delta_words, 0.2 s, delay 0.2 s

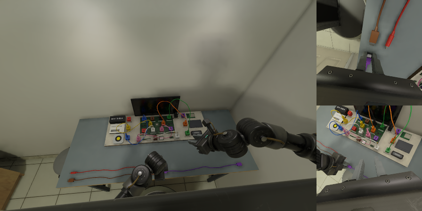R 171 603 261, -41 81 42, 71 0 70, 30. L 17 810 156, 14 99 1, -8 0 100, 16. Base. Head -5 52. Camera 827, 0 79 62, 100 0 0

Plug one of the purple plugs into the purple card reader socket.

R right 0 L up 32 close 16 B500500500
